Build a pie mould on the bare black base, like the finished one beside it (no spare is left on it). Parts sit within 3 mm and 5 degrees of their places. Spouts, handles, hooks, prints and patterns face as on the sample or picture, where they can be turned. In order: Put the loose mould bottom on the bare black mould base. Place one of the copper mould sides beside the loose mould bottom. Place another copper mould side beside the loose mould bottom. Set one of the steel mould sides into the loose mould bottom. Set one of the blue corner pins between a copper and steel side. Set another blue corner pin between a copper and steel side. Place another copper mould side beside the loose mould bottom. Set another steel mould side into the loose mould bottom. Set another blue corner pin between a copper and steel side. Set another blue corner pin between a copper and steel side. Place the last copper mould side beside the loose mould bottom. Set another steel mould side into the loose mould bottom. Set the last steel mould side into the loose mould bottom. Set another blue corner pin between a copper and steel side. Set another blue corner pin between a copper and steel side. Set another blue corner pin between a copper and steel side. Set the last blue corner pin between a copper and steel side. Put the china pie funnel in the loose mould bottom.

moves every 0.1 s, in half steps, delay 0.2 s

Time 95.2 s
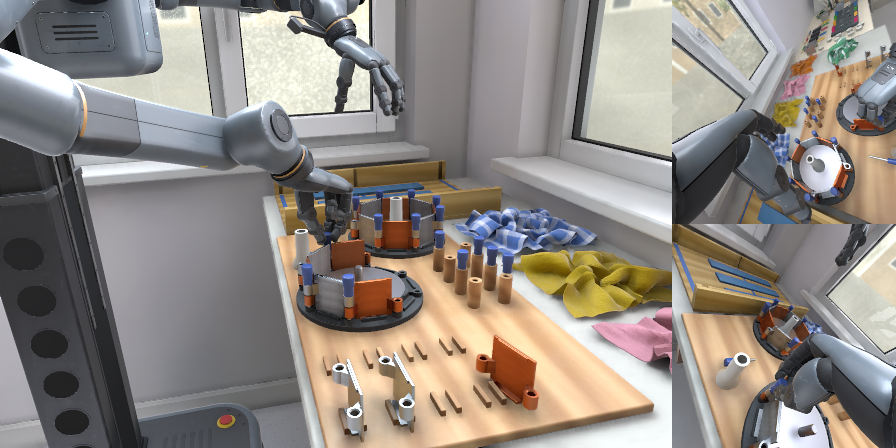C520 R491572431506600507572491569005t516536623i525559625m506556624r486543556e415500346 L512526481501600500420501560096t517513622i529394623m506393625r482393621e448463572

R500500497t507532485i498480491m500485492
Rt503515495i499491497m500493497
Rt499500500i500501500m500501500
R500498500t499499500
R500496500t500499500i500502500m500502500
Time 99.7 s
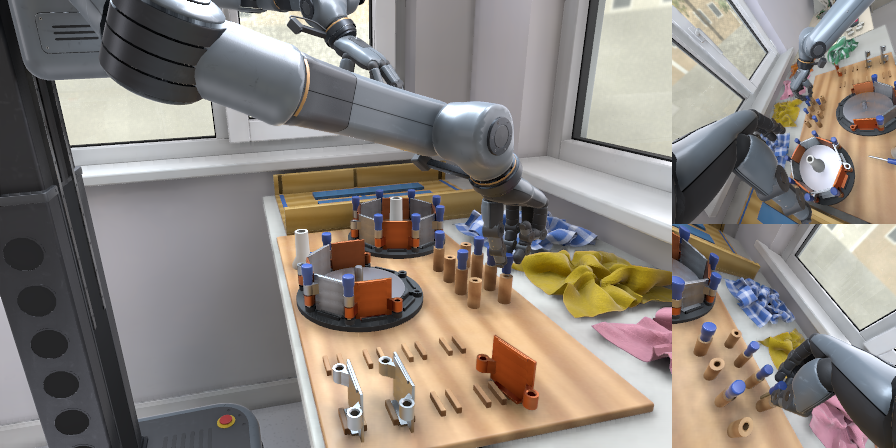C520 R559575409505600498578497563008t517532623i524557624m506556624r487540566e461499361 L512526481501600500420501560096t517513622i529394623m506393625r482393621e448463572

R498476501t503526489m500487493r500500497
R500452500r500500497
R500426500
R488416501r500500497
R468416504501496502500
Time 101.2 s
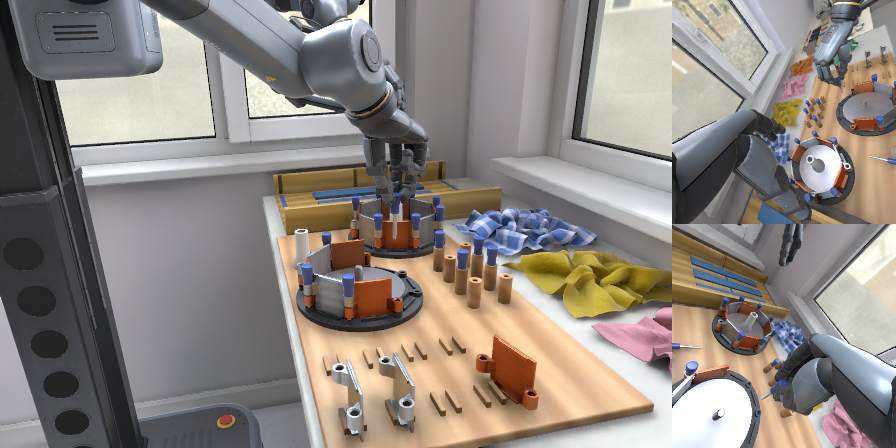C520 R508551413506600504562493578005t517535623i524557624m506556624r486542556e436460340 L512526481501600500420501560096t517513622i529394623m506393625r482393621e448463572

R442502506503492500500e488460504
R448502504503492500500t505532485i498480491m500483491r500501500
R441504504504492502500t503525490i499483493m500487493
R422512506503490500500t503524490i499484493
R415520504502490499500
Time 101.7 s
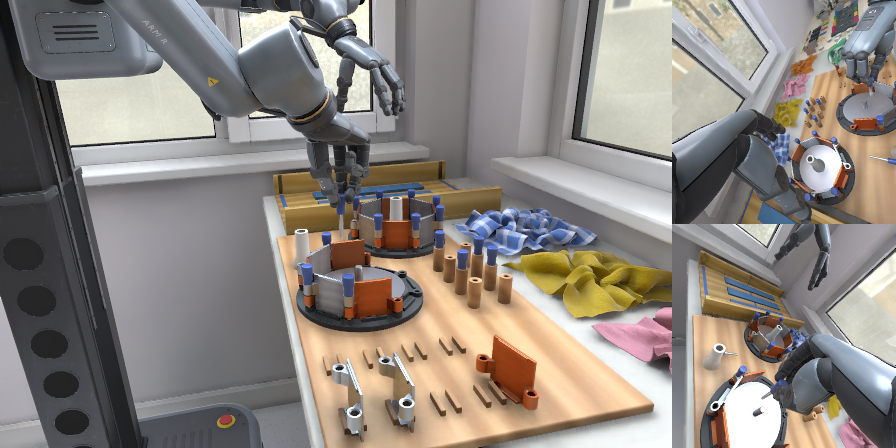C520 R494551415505600508557491582005t517535623i524557624m506556624r486543556e431451340 L512526481501600500420501560096t517513622i529394623m506393625r482393621e448463572

R441528502
R470532500501496502500t503526489
R491520502
hold
Rt504524490m500489494
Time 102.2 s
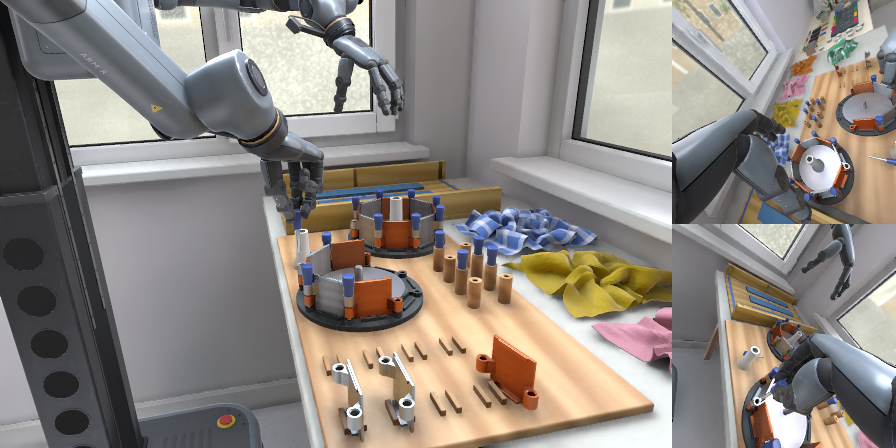C520 R481558416505599509552490585005t516535623i524558625m506555624r486543556e422457338 L512526481501600500420501560096t517513622i529394623m506393625r482393621e448463572

Ri499483493
hold
hold
R503504500497500500500
R507506502496500498500
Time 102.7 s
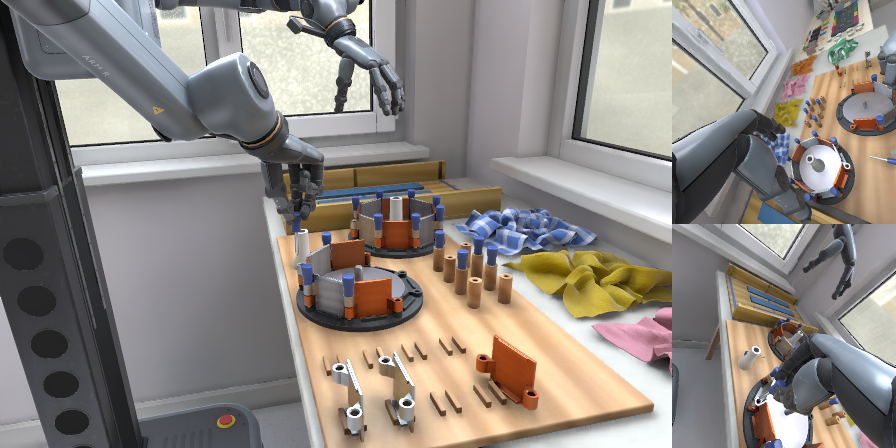C520 R480558416505600509552490585005t516535623i524558625m506554624r486543556e422457338 L512526481501600500420501560096t517513622i529394623m506393625r482393621e448463572

R508506504496500498500
R504508502496500498500
R501510502497500500500
R500510500
R500512500
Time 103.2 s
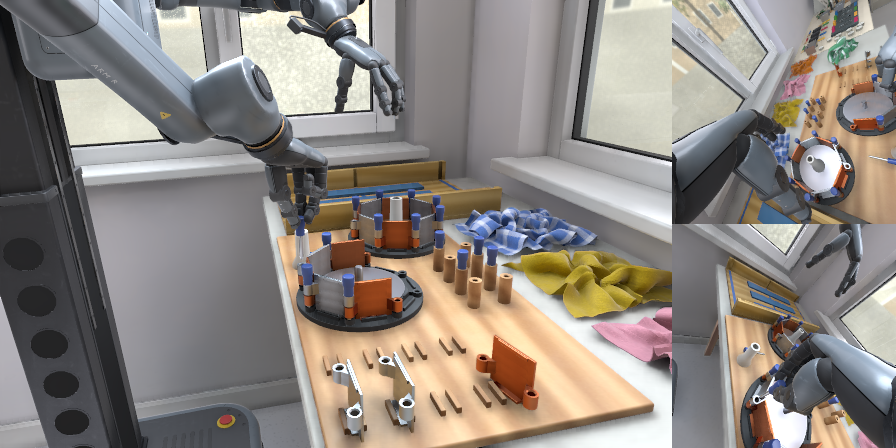C520 R482560417506600506552492585005t516535623i524558625m506554624r486543556e423461338 L512526481501600500420501560096t517513622i529394623m506393625r482393621e448463572

R500512500
R502510499i499482492m500490495
R500510500
R500512500
R500510500
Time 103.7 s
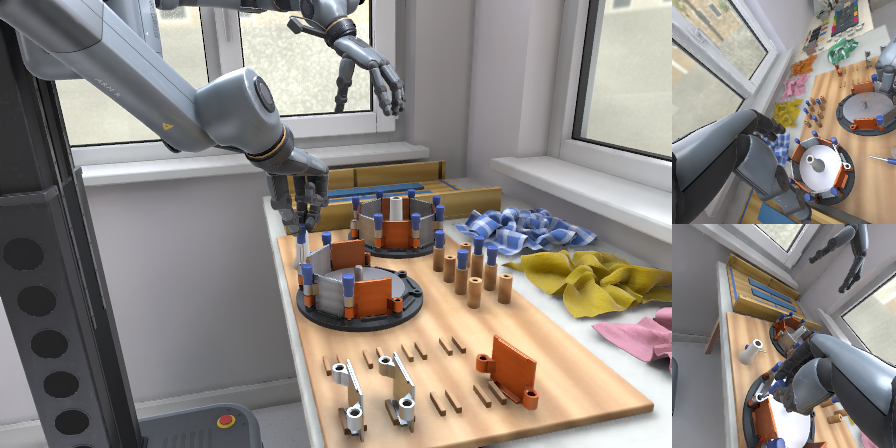C520 R482563417505600506552492585005t516535623i524558625m506554624r486543556e423464338 L512526481501600500420501560096t517513622i529394623m506393625r482393621e448463572

R500510500
R500510500
R500510500
R500512500
R500512500
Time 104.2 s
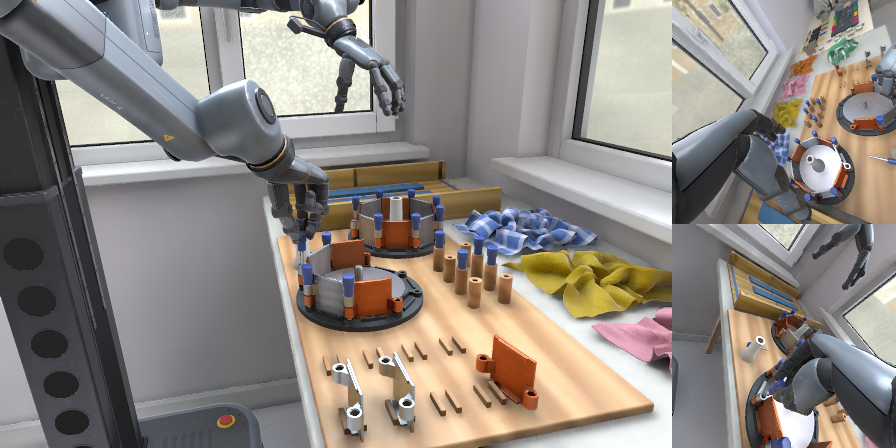C520 R482566417506600506552492585005t516535623i524558625m506554624r486543556e423467337 L512526481501600500420501560096t517513622i529394623m506393625r482393621e448463572

R498510501
R500510500
R499512498
R500510500
R500510500
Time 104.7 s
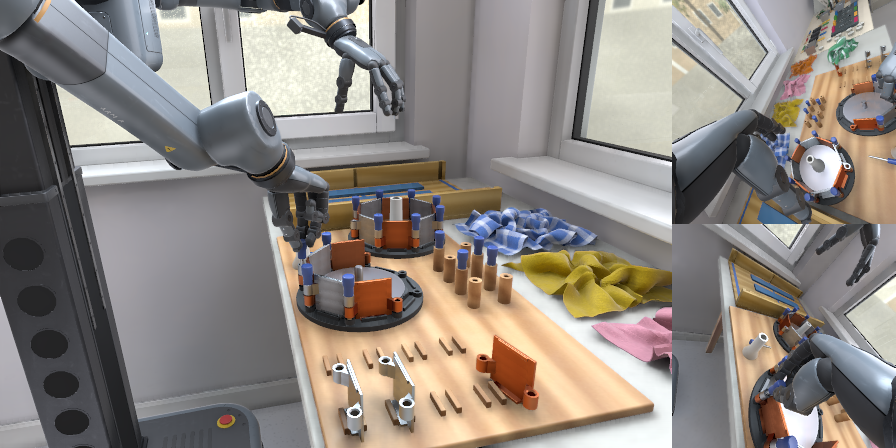C520 R482569417506600506552492585005t516535623i524558625m506554624r486543556e423470338 L512526481501600500420501560096t517513622i529394623m506393625r482393621e448463572

R500510500t505524491i498481492
R500510500
R500510500
R500508500
R500500500t506531486i498479490m500489494
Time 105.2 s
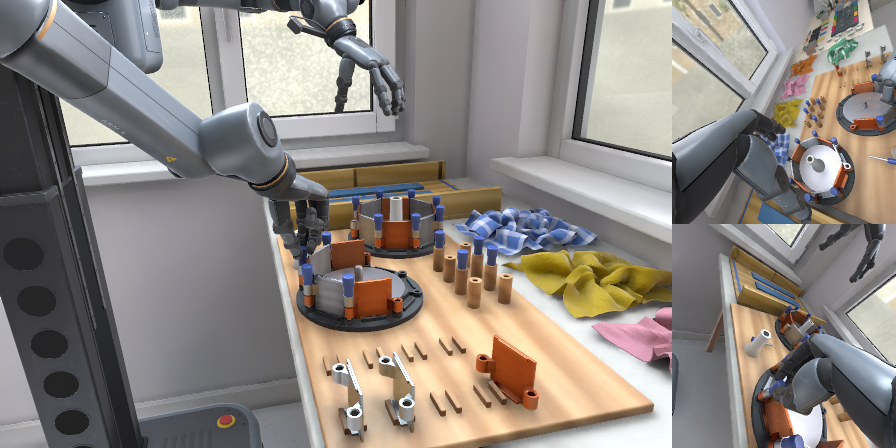C520 R482572417506600506552492585005t517534623i524557625m506553624r486543556e423473338 L512526481501600500420501560096t517513622i529394623m506393625r482393621e448463572

Rt506533485i498478490
hold
R499500498t506532485i498478489
hold
hold
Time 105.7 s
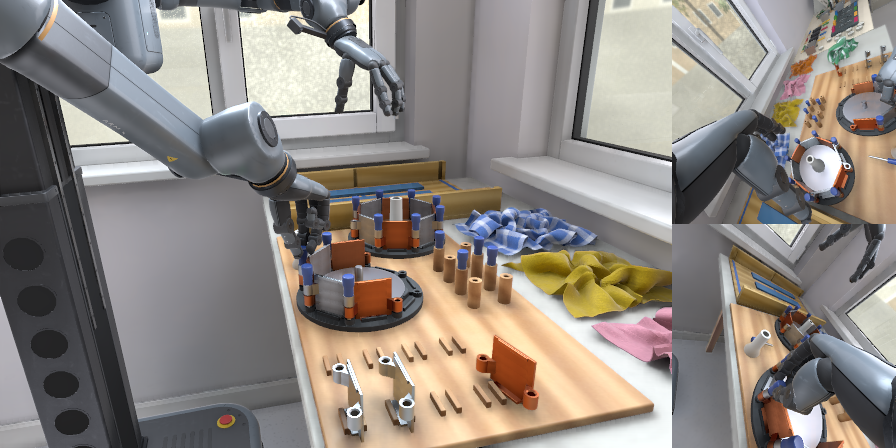C520 R482571417506600506552492585005t517535623i524558625m506553624r486543556e423473338 L512526481501600500420501560096t517513622i529394623m506393625r482393621e448463572

Rt505529487i498479490m500490495
Rt504520493i499484494m500494497
R500502500t501508498i499494498m500498499
Rt500499500i500501500m500501500
Rm500501500
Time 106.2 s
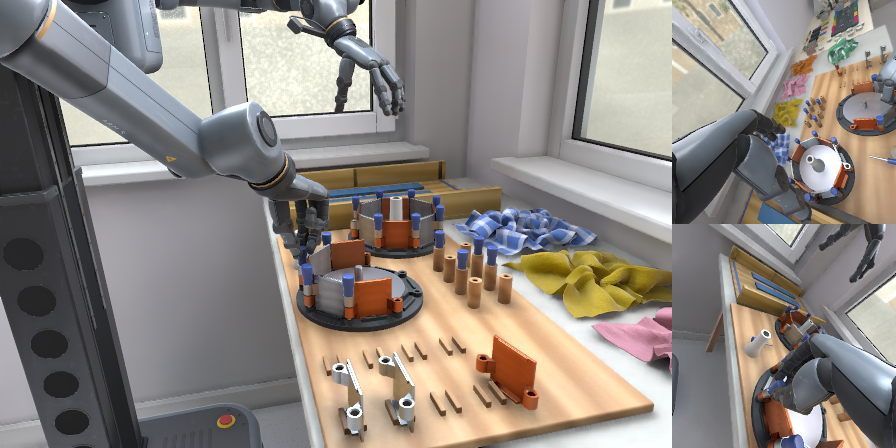C520 R482571417506600506552492585005t517534623i524558625m506554624r486543556e423473338 L512526481501600500420501560096t517513622i529394623m506393625r482393621e448463572

Rt500499500i500501500m500502500
R500498500t500498500i500502500m500502500
R500492500t500496500i500504500m500507500r500499501
R502480499t500495500i501505499m500510500r500499505
R504466495500502500500t500497500m500508500r500497506
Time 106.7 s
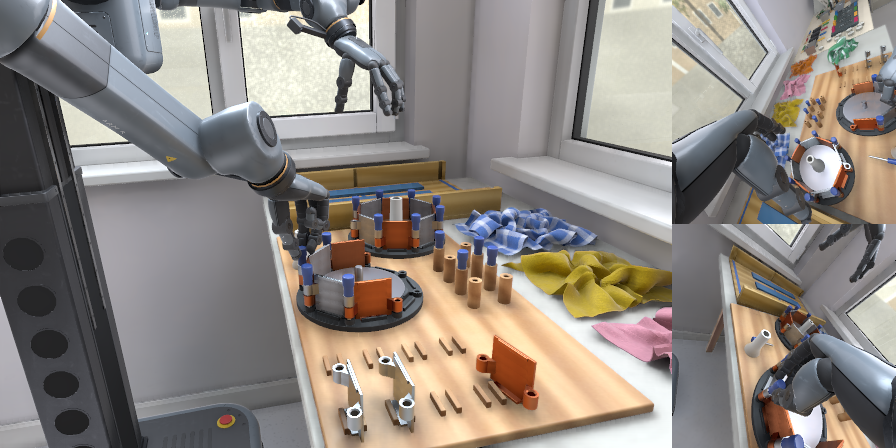C520 R482571417506600506552492585012t517531623i525562625m506557624r486543557e423472338 L512526481501600500420501560096t517513622i529394623m506393625r482393621e448463572

R522462476500506500500t500499500i500502500m500504501r500498507
R547468452500512500500t500501500r500499505
R563480438501518502500r500500504
R570492433501520502500i500499500
R572498429500518500500
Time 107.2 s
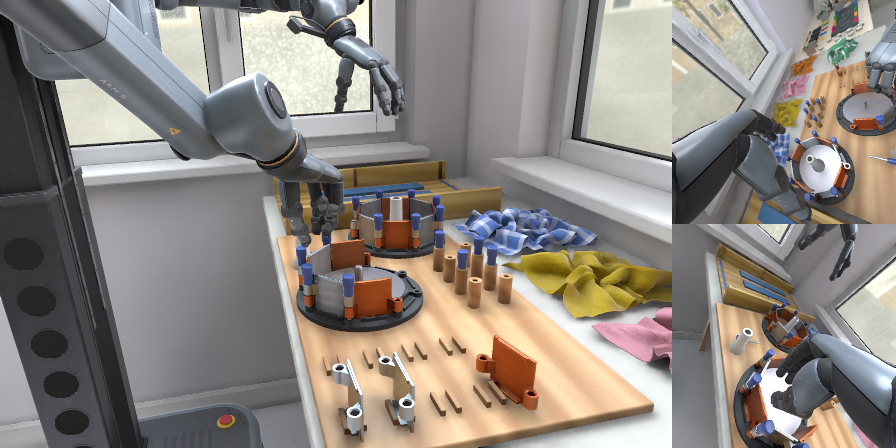C520 R493563406505600506561492579020t517528623i525565625m506565625r487540566e425460338 L512526481501600500420501560096t517513622i529394623m506393625r482393621e448463572

R572498429500518500500
R572500429500518500500
R570500433500518500500
R570500430500520500500
R568498431500518500500e526504505
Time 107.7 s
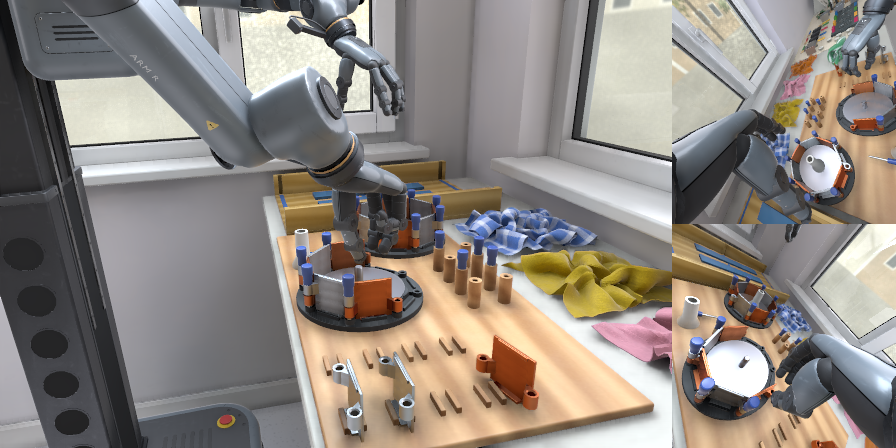C520 R510563388505600505572492569020t517529623i525565625m506565625r487540566e434455340 L512526481501600500420501560096t517513622i529394623m506393625r482393621e448463572

R571498432499518498500e529514506
R568502431498518501500e529518506
R572500429500518500500e529526506
R570502430500518500500e530528507
R566514435500518500500
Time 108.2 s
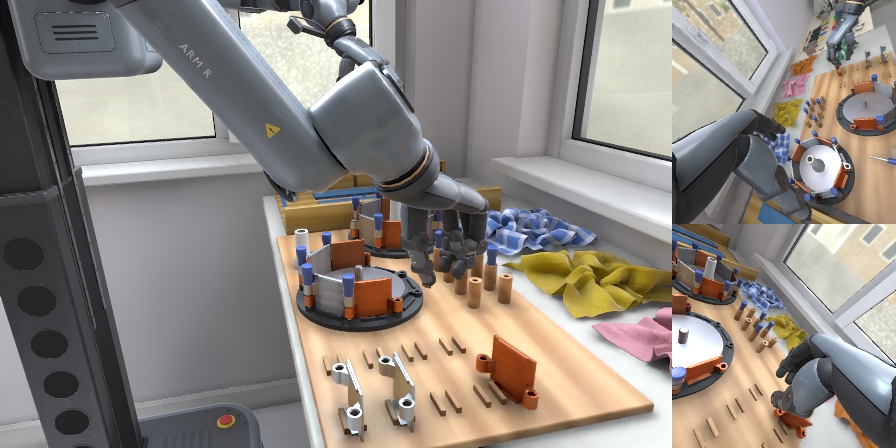C520 R529563368506600504583493556020t517529623i525565625m506565625r487540566e442458342 L512526481501600500420501560096t517513622i529394623m506393625r482393621e448463572

R561526442500518500500
R538534461500512500500
R515536484
R503526498
hold
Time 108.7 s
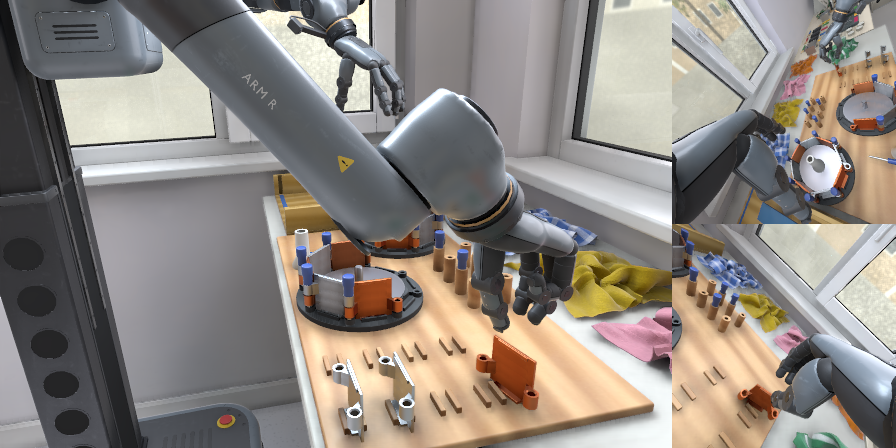C520 R541570356505600504589494545020t517529623i525565625m506565625r487540566e450469344 L512526481501600500420501560096t517513622i529394623m506393625r482393621e448463572

hold
hold
R500518500
R500534500500502500500
R498540501
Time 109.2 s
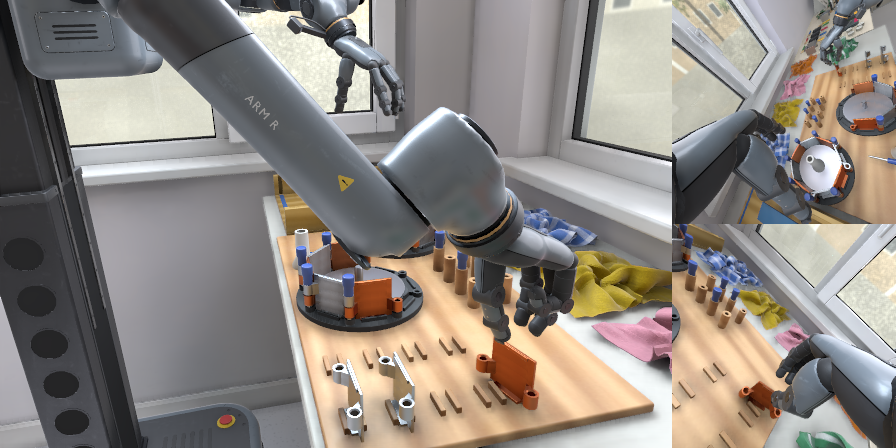C520 R541574356506600503589493545020t517529623i525565625m506565625r487540566e450471345 L512526481501600500420501560096t517513622i529394623m506393625r482393621e448463572

R500536500
R500522500
hold
hold
hold
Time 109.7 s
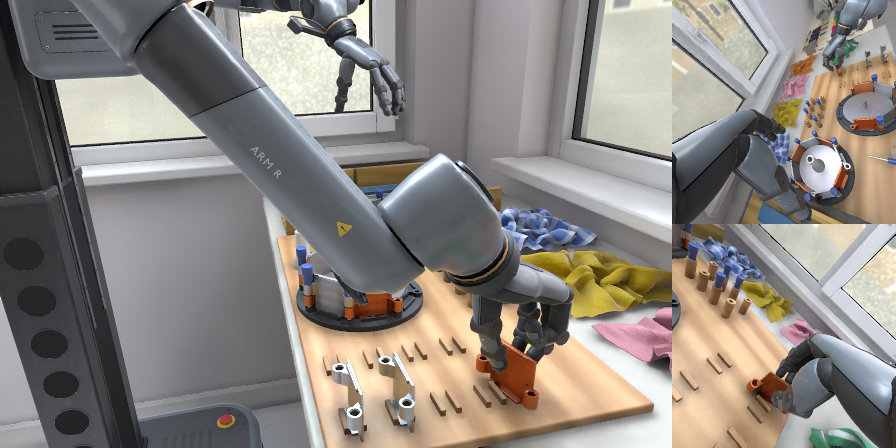C520 R541580356506600503589493545020t517529623i525565625m506565625r487540566e451478346 L512526481501600500420501560096t517513622i529394623m506393625r482393621e448463572

hold
Rt500502500i500497500m500497500
Rt500505500i499495500m500495500
Ri499495500m500494500
Rt500504500i499494500m500494500
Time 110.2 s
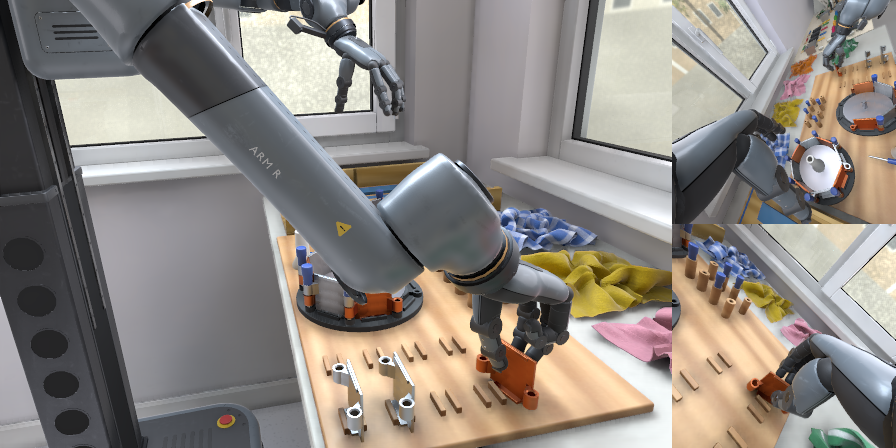C520 R541580356506600503589493545016t517530623i525562625m506563625r487540566e451478346 L512526481501600500420501560096t517513622i529394623m506393625r482393621e448463572

Rt500504500i499494500m500494500
Rt500504500i499494500m500494500
Rt500504500i499494500m500494500
Rt500504500
Rt501506498i500495498m500496498
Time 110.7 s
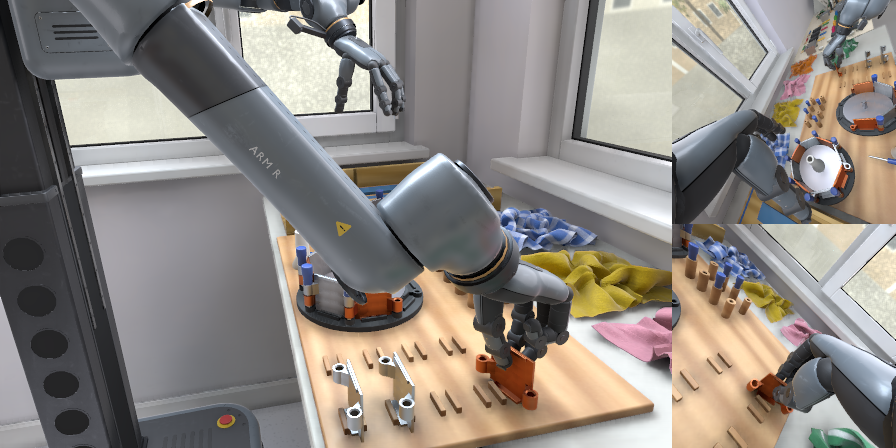C520 R541580356506600503589493545001t517536624i524554625m506554625r487540566e451478346 L512526481501600500420501560096t517513622i529394623m506393625r482393621e448463572

Rt502521492i499489495m500490494r500500498
Rt505533483i499483491m500484490r500500497
Rt505537480i498480490m500483489
Rt506536480i498479490m500482489r500500497
R500486503r500500497
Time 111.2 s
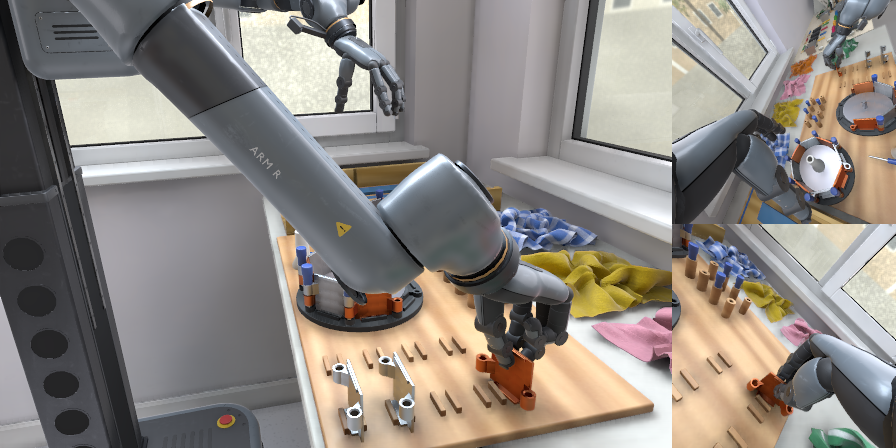C520 R541580356506600503589493545000t517539623i524552625m506552624r487540564e451478346 L512526481501600500420501560096t517513622i529394623m506393625r482393621e448463572

R498474504500496500500
R497470510497484500500i498479489r500500497
R495472516497470500500
R493474520498464501500
R492478523498462501500r500501498
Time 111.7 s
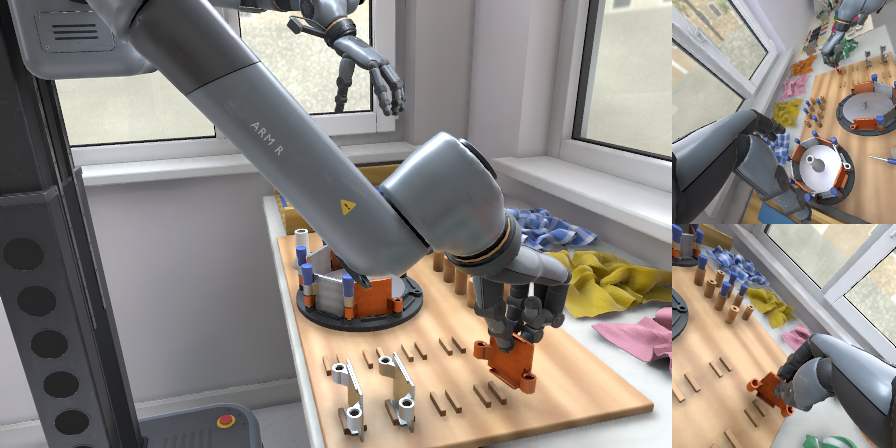C520 R541574358506600502583494555000t516539623i524552625m506552624r487541560e451473345 L512526481501600500420501560096t517513622i529394623m506393625r482393621e448463572

R492482523497462502500
R492484523497464502500
R492484526498464501500r500501499
R490484527498462501500
R492484526498462501500
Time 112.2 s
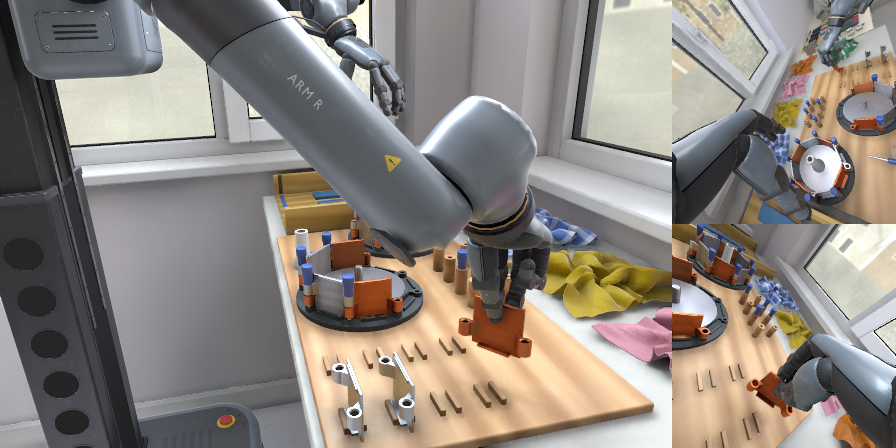C520 R538569365504600502556496583000t516539623i524552625m506552624r487542557e455471347 L512526481501600500420501560096t517513622i529394623m506393625r482393621e448463572

R492486529498464501500
R490486527498464501500
R490486527498462501500
R492488526498462501500
R492488529498464501500
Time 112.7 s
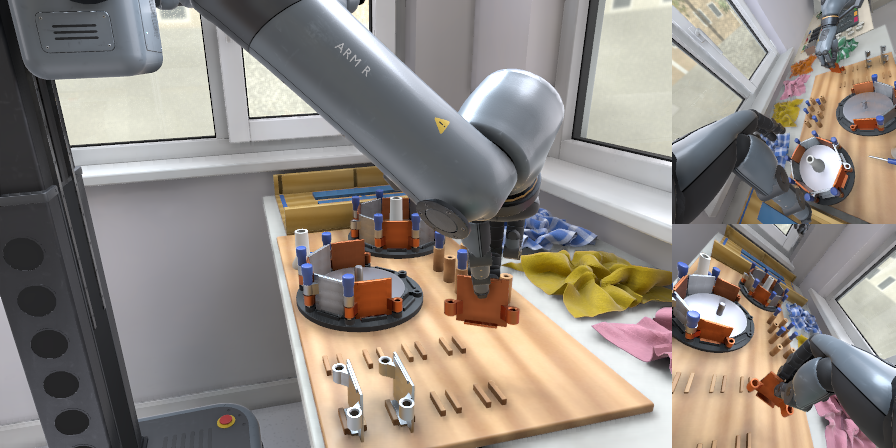C520 R536566372502600501527498596000t516539623i524552625m506552624r487542557e459471350 L512526481501600500420501560096t517513622i529394623m506393625r482393621e448463572

R492486529500464503500
R490486527500464503500
R490486527498462501500
R492488529498462501500
R492488529500464503500
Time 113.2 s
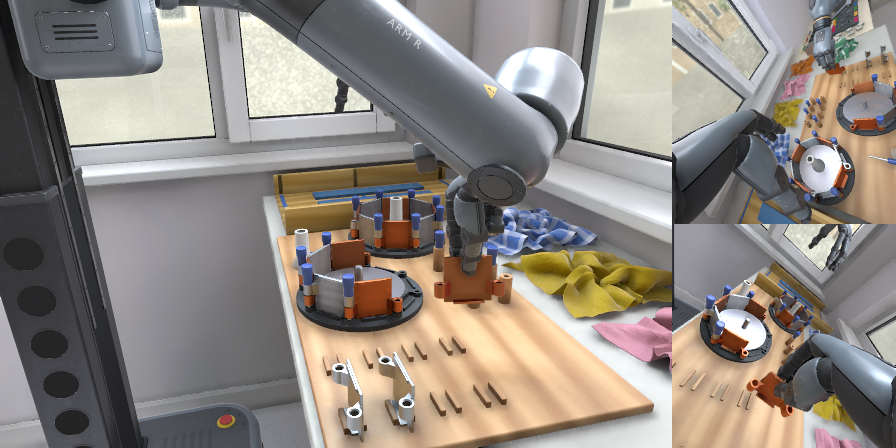C520 R534562380501600501488499599000t516539623i524552625m506552624r487542557e465472353 L512526481501600500420501560096t517513622i529394623m506393625r482393621e448463572

R490488527500464503500
R490486527498464501500
R490486527498462501500
R490488527500462503500
R493486528500464503500
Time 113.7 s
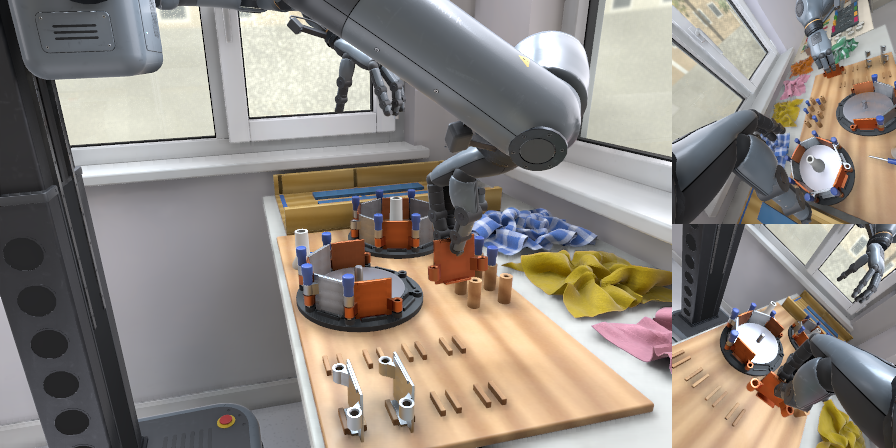C520 R531559386499600500458500591000t516539623i524552625m506552624r487542557e470472358 L512526481501600500420501560096t517513622i529394623m506393625r482393621e448463572

R492486529500464503500
R490488527500464503500
R490488527500462503500
R490486527500462503500
R490488530501464502500e521490522
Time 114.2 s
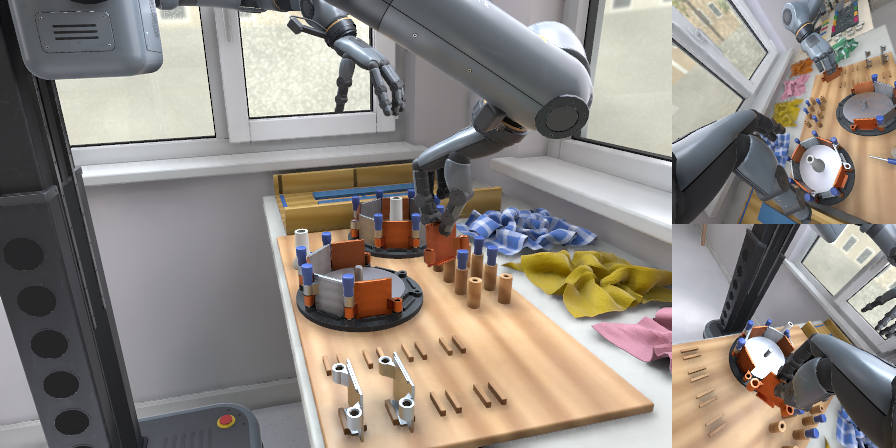C520 R529556394497600499429498570000t516539623i524552625m506552624r487542557e476471363 L512526481501600500420501560096t517513622i529394623m506393625r482393621e448463572

R492488529501464502500
R490486527500462503500
R490486527500464503500
R490488527501464502500
R490488527501462502500
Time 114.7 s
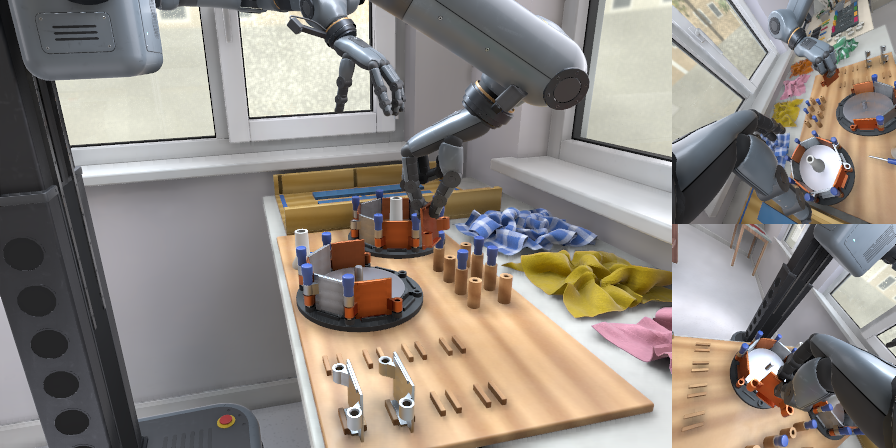C520 R526552402495600499408496538000t516539623i524552625m506552624r487542557e481469369 L512526481501600500420501560096t517513622i529394623m506393625r482393621e448463572

R492488529501464502500
R490490530501464504500
R490492530501464504500
R489492528501462502500
R490496527501462502500
